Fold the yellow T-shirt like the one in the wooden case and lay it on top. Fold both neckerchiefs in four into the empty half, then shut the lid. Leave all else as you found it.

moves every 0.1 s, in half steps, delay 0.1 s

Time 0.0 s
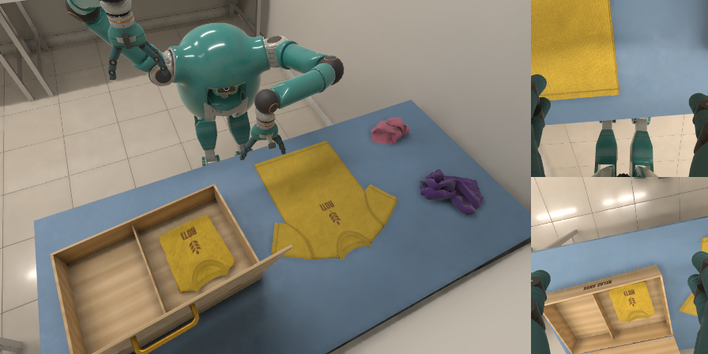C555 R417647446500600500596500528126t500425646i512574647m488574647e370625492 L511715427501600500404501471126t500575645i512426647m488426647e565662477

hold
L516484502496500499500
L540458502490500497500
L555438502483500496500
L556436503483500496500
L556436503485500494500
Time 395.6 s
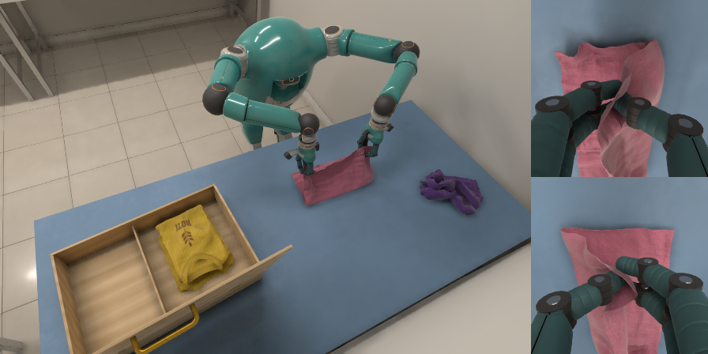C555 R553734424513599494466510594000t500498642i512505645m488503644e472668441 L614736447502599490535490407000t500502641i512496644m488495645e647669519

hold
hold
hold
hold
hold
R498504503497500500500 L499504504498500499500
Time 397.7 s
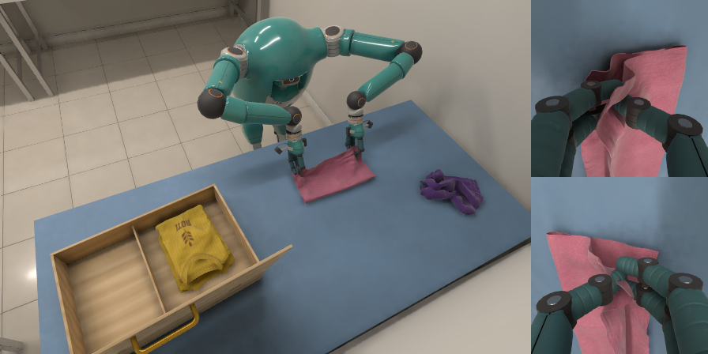C555 R548750435522588457469548582000t500498641i512505645m488504644e468672441 L610752460518588455533452419000t500501641i512495644m488495645e655675528

R496516509488500496500 L496518509489500495500
R497514508491500496500m500483491 L495514507491500496500
R497512508492500497500 L497512508492500497500
R498508506494500498500 L498508506494500498500i500517491
R499504504497500498500 L499504502
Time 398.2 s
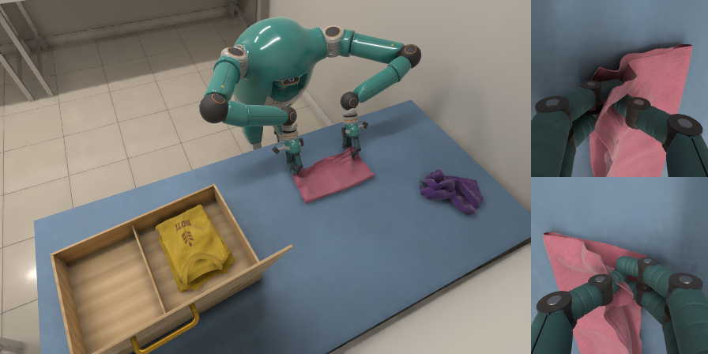C555 R548753437525583450471556578000t500498641i512505645m488504644e469676440 L609755462521583448531444423000t500501641i512495644m488495645e655678528

R499502502
hold
hold
hold
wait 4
R494500501 L501500506
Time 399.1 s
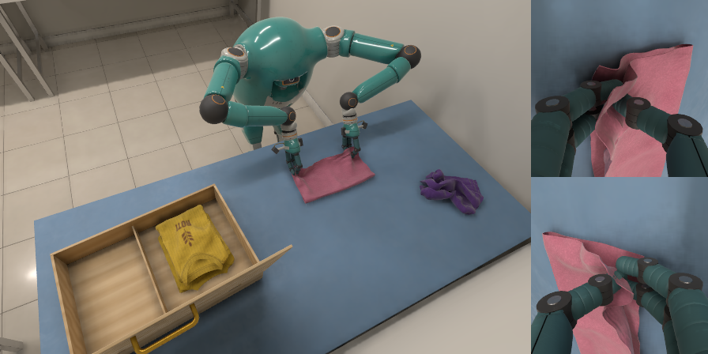C555 R548753437526582450471556578000t500498641i512505645m488504644e469677440 L609755462521583448531444423000t500501641i512495644m488495645e655679528

R489502502 L501500508
R485502504 L501502508
R487502505 L501502508
R487500505 L503502510
R486500502i500481490 L503502510
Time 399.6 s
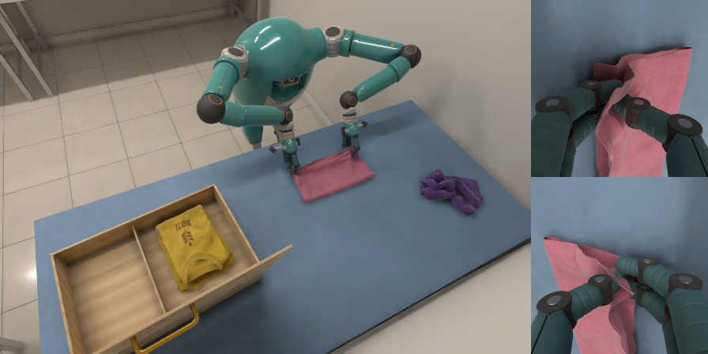C555 R545754438526582450471556577000t500498641i512505645m488504644e466677440 L609755464521583448531444423000t500501641i512495644m488494645e656679530

Rt500513492i500486493m500488494 L503500507t500487493i500512495m500514493
R495498497t500499500i500498499m500500499 L503498502t500501500i500501499m500502498
R496496495t500490504i500506501m500508502 L504496498t500511504i500493502m500494501
R496496495t500487504i500508501m500509502 L504496498t500514505i500491503m500492501
R498496496t500486504i500509501m500510502 L504494498t500515504i500490502m500492500
